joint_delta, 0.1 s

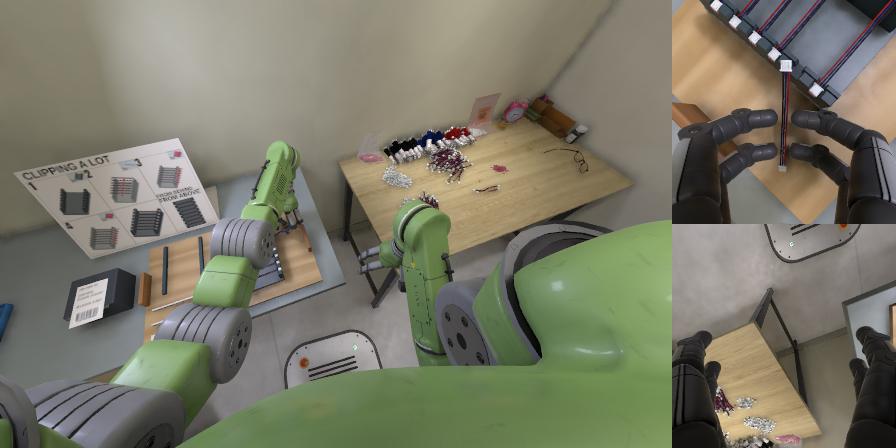R joints 5 -68 75 116 107 162 29, 284 -220 122, 10 -2 -99, 29 96 1, 126, tips 18 -79 144, 18 79 144, -18 79 144, -18 -78 144. L joints -20 38 36 13 116 146 7, 533 56 34, -36 22 -90, 68 73 -9, 11, tips 18 13 131, 18 -14 130, -18 -14 130, -18 13 131. Torso joints 674. Base. Camera 100 -19 706, 51 -13 -85, -25 -97 0

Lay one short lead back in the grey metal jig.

R500499501500498503497500t500500500i500500500m500501500r500500499 L500489503509498502499501t500500500i500499500m500500500r500499500 B500500500
